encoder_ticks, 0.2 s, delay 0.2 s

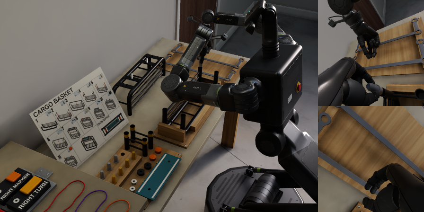R joints 97 56 -82 83 -80 88 -69, 556 -281 102, -8 77 -63, 7 -62 -78, 14, tips 15 32 125, 24 62 126, 6 61 125, -10 40 66, -21 39 59. L joints 87 2 -61 100 56 -89 32, 457 -142 180, 0 1 -100, -59 81 0, 4, tips 16 -33 124, 16 -59 126, 6 -45 62, -10 -43 56, -22 -42 51. Torso joints 152. Base. Camera -332 1403 1180, 45 -66 -60, -83 -56 0
3151,2686,1112,2993,1134,3049,1259,14,15,32,125,24,62,126,6,61,125,-10,40,66,-21,39,59,3034,2072,1350,3190,2688,1036,2408,4,16,-33,124,16,-59,126,6,-45,62,-10,-43,56,-22,-42,51,152,0,0,2048

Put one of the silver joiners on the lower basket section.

3151,2686,1112,2993,1134,3049,1259,14,15,32,125,24,61,125,6,61,126,-10,40,66,-21,39,59,3032,2076,1352,3194,2689,1036,2407,0,18,-46,120,18,-46,121,6,-45,62,-10,-42,56,-21,-41,52,152,0,0,2048
